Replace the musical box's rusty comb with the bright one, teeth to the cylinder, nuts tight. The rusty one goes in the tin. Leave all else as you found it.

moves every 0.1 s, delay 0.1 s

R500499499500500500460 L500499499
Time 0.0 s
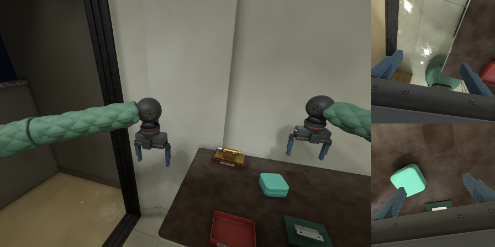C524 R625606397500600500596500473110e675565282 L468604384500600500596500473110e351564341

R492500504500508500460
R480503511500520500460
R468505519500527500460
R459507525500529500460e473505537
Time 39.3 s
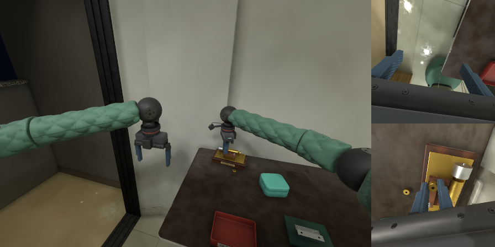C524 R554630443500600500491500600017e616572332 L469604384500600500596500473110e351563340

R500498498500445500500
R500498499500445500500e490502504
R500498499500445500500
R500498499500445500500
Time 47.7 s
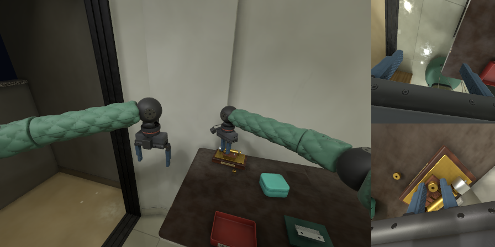C524 R554630443500600500458500591028e617571332 L469604384500600500596500473110e351563340

R500498498500556500500
R500498499500555500500e489505505
R500499499500555500500
R501498499500556500500e491505503
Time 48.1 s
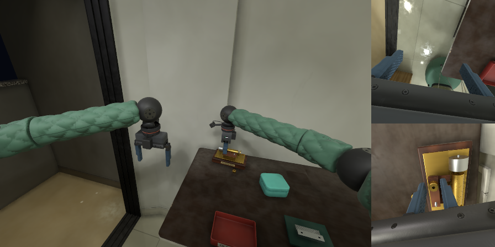C524 R554630443500600500538500592028e617572332 L469604384500600500596500473110e351563340

R501499499500556500500
R501498499500556500500e490506504
R500499498500557500500
R501498499500556500500e491505503
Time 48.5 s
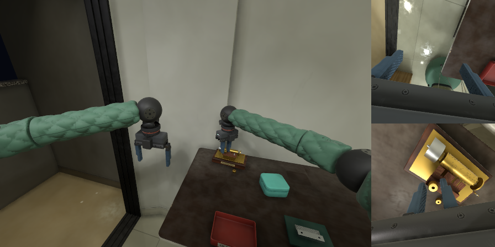C524 R554630443500600500594500533028e617573332 L469604384500600500596500473110e351563340

R500498499500557500500
R500497499500555500500
R500498498500556500500e491506503
R501499498500555500500
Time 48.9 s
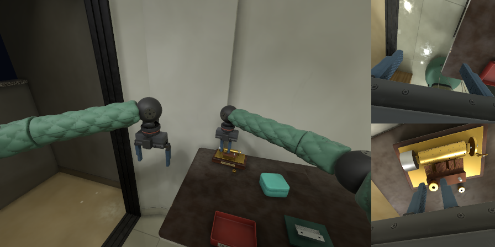C524 R554629443500600500587500451028e616574332 L469604384500600500596500473110e352563340

R501499499500556500500e491504503
R501499499500556500500
R501498499500556500500
R500499498500556500500e491506503
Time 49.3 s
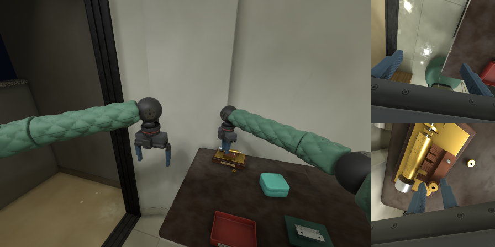C524 R554630443500600500523500403028e616575332 L469604384500600500596500473110e351563340

R500499498500555500500
R501497499500551500500
R501499499500533500500
R501498499
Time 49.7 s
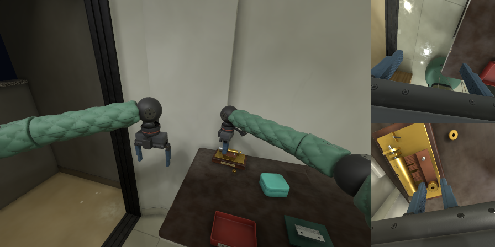C524 R554630443500600500445499416028e616577332 L469604384500600500596500473110e352563340

R500498498501502500500
hold
hold
R500498499500486500473
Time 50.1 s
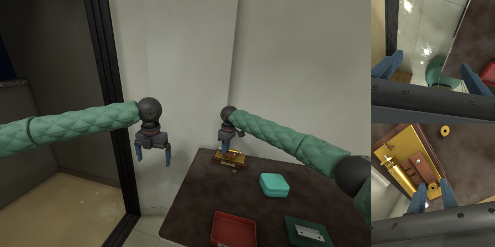C524 R554630443500600500436500423028e617577332 L469604384500600500596500473110e352563340

R500498499500471500500e490497505
R500498499500457500500
R501498498500449500500
R501498498500446500500e491500504
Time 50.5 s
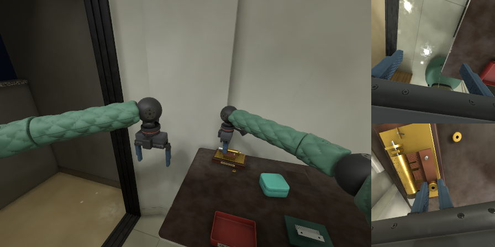C524 R554630443500600500470500405018e616576332 L469604384500600500596500473110e351563340

R501498499500445500500
R500498499500444500500
R500498499500443500500e490499504
R500498499500445500500
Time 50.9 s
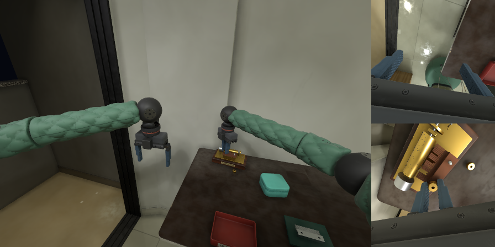C524 R554630443500600500550500413018e616575332 L469604384500600500596500473110e351563340

R501498499500444500500
R501498499500445500500e491500503
R501498499500445500500
R500498499500444500500e491499503
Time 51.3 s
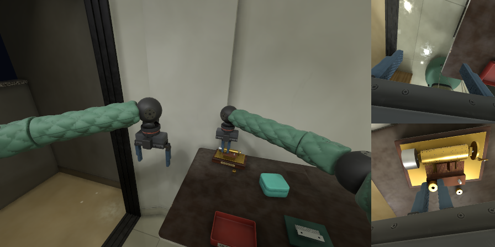C524 R554630443500600500598500479018e616574332 L469604384500600500596500473110e351564340

R500498499500443500500
R500498499500445501500
R500498499500444501500e491501503
R500498499500444501500
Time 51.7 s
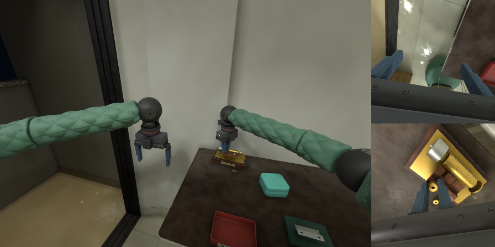C524 R554630443500600500581500559018e616573332 L469604384500600500596500473110e351563340

R500498499500444500500
R500497499500445500500e491502503
R500497499500443501500
R500497498500444501500e492502503
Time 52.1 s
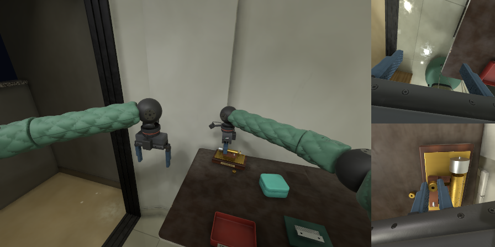C524 R554630443501600500511500599018e616572332 L469605384500600500596500473110e351564340

R501497498500445501500
R500497498500443500500e490501505
R500497499500445500500
R500497499500445500500e490501504
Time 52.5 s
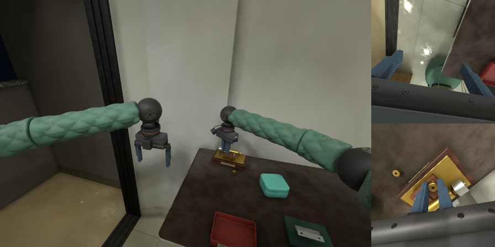C524 R554630443500600500433501574018e617571332 L469604384500600500596500473110e351563340

R500497499500444501500
R500497498500444501500
R500497498500449500500e491503503
R500497498500466500500
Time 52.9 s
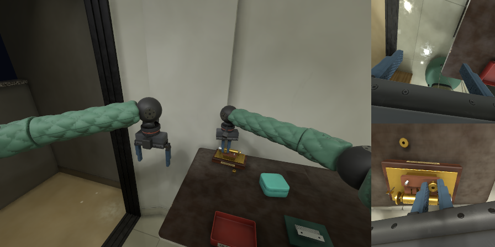C524 R554630443500600500400500501018e617570332 L469604384500600500596500473110e351563340

hold
hold
hold
R500497499500514500510
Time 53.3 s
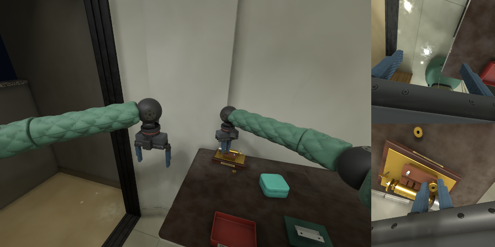C524 R554630443501600500404500472018e617570332 L469605384500600500596500473110e351564340

R500497499500529500500e490502504
R501498498500542500500
R502499499500551500500
R501498499500556500500e490504504
